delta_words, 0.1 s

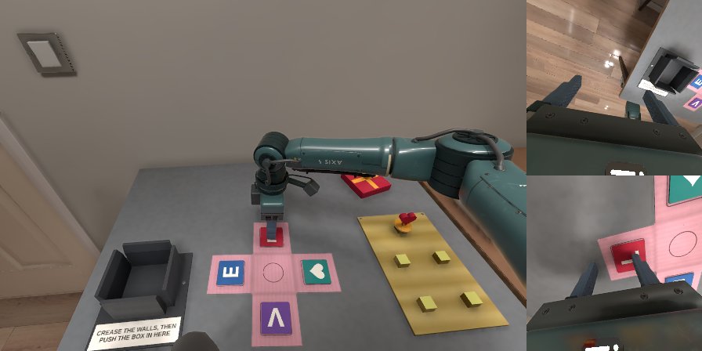R 19 481 391, 0 100 -1, 0 -1 -100, 62. L -449 269 186, 0 100 -1, 97 0 24, 110. Base. Camera 1303, 0 65 76, 100 0 0

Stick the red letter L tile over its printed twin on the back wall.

R down 8 away 7 tipaway 0 L right 0 B500500500
